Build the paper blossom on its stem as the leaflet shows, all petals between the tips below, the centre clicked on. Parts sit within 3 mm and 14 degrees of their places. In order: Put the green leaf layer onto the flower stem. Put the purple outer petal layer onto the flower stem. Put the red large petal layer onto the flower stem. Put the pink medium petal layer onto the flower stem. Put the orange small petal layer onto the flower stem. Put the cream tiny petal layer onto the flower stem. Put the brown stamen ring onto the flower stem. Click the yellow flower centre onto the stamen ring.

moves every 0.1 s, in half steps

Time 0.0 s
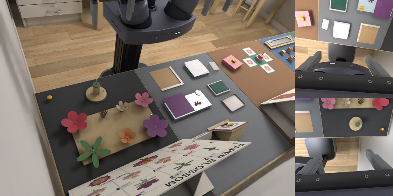C550 R489599405500600500416500445110e474526481 L584595446500600500416500445110e601525522

R500498503 L500498503
B504498499
B514491496
B527483492
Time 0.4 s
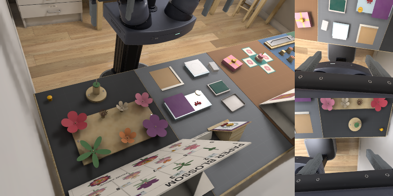C550 R488599402500600500416500446110e474526478 L584595443500600500416500446110e601525519

B538475488
B545470486
B549468485
B548469485
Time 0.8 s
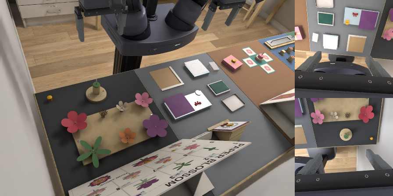C550 R483599383500600500414500449110e472526459 L580595420500600500414500449110e600525495

B541474487
B532479490
B520487494
hold
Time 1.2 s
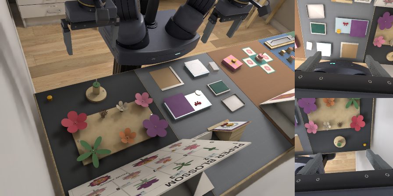C550 R479599368500600501413500451110e470526445 L577595401500600501413500451110e599525477

hold
hold
hold
hold
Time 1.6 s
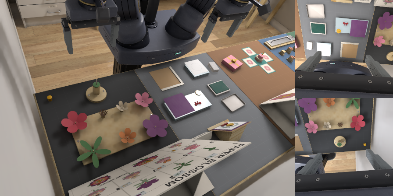C550 R479599368500600500413500451110e470526445 L577595402500600500413500451110e599525476

hold
hold
R501504499
R502512489500500500483
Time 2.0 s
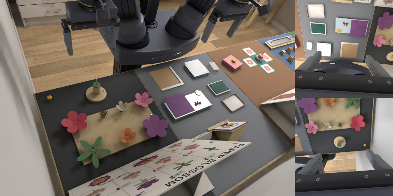C550 R479600368500600500413500451110e470526444 L577595402500600500413500451110e599525476

R503524476
R504532466500498500500
R506546454
R506556444499496501500
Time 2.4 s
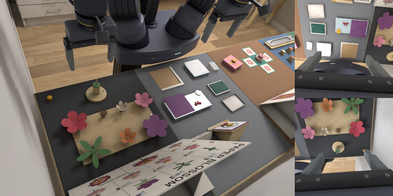C550 R480608359500600501413501451093e470526435 L577595402500600500413500451110e599525476

R507566434497494500500
R508570427499492499500
R510572426499492499500
R511574424499492501500
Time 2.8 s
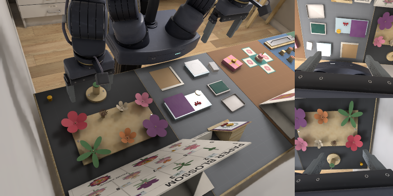C550 R482623343500600501416501446093e472531416 L577595402500600500413500451110e599525476

R509574423499492501500
R510574426497492500500
R508578430497492500500
R509580433497492500500
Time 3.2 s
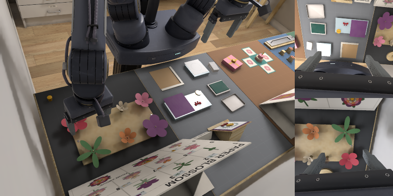C550 R484640328500600501419500441093e474541398 L577595402500600500413500451110e599525476

R506578442499494499500
R506572457499494499500
R505564473
R502554486
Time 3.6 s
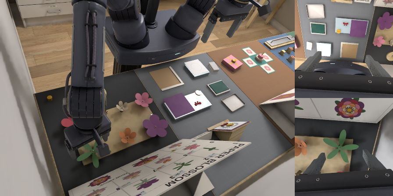C550 R485655319500600501421501438093e476553385 L577595402500600500413500451110e599525477

R501538496
R500522500
R501508501
hold
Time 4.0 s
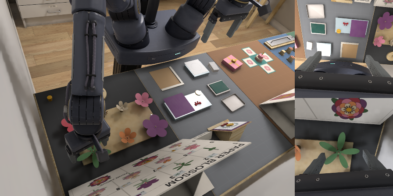C550 R485660319500600500421500438093e476556382 L577595402500600500413500451110e599525477

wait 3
R502498504
R502496504
hold
R502496504
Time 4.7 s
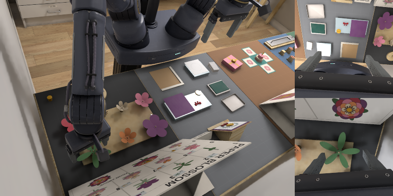C550 R485660319500600500421500438093e476556383 L577595402500600500413500451110e599525477

hold
hold
R499502501500498500500
R500506500
R500514500
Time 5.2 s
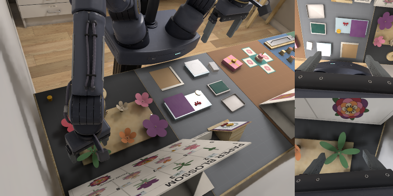C550 R485660319500600500422500438093e476556382 L577595402500600500413500451110e599525477

R501518501
R500516503
R500510503
hold
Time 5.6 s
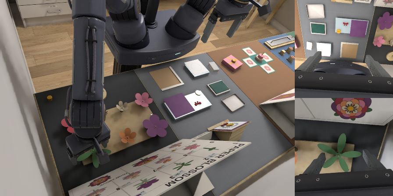C550 R485664319500600500422500438093e476558381 L577595402500600500413500451110e599525477

hold
R500498503499500501497
R500498503499500501496
hold
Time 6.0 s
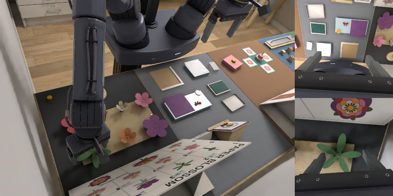C550 R485664319500600500422500438089e477558381 L577595402500600500413500451110e599525477

R500498503500500500497
hold
R501498501500500500497
hold
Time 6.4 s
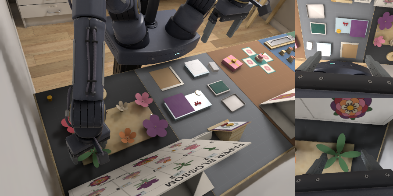C550 R485664319500600500422500438084e477558381 L577595402500600500413500451110e599525477

hold
R500496503500500500497
R500488503
R500478503
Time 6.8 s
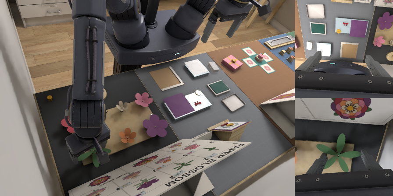C550 R485663319500600500422500438083e477558381 L577595402500600500413500451110e599525477

R500462503
R502448507
R499434523500504500500
R496428544500506500500
